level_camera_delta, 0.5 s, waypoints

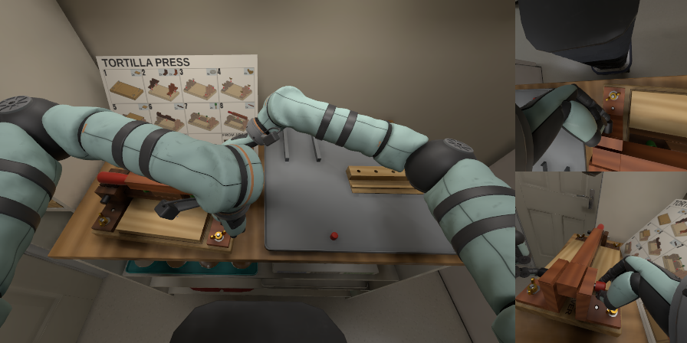R -70 399 293, -16 84 -51, -95 1 32, 0, tips 6 37 100, 14 46 104, 6 38 53. L -79 389 189, -46 68 57, -51 -73 47, 0, tips 17 -37 68, 14 -41 105, 5 -37 62. Base. Camera 504, 0 79 61, 100 0 0

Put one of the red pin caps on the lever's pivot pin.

R497495495500480501500t511527483i507468477m500500500 L500500506501500500500t500500500i501505498m500500500 B500500500
